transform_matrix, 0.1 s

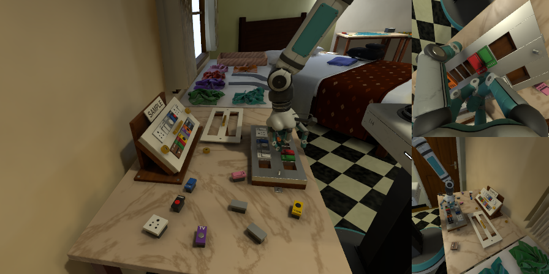R 391 -100 860, -17 -1 -98, 98 2 -17, 50, tips 0 -65 148, -20 7 90, 9 14 147, -9 14 147, 14 4 117. Base. Camera 541 583 1294, 17 -84 -51, -99 -17 -5
matrix: -0.023 0.984 -0.175 0.391 1.000 0.022 -0.010 -0.100 -0.006 -0.175 -0.985 0.860; gripper: 0.050; thumb: 0.000 -0.065 0.148; index: -0.020 0.007 0.090; middle: 0.009 0.014 0.147; ring: -0.009 0.014 0.147; little: 0.014 0.004 0.117
base: 0.000 0.000 0.000

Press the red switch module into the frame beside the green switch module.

matrix: -0.023 0.980 -0.198 0.370 1.000 0.024 -0.002 -0.100 0.003 -0.198 -0.980 0.864; gripper: 0.048; thumb: 0.000 -0.063 0.147; index: -0.020 0.007 0.093; middle: 0.010 0.014 0.147; ring: -0.009 0.013 0.147; little: 0.017 0.005 0.113
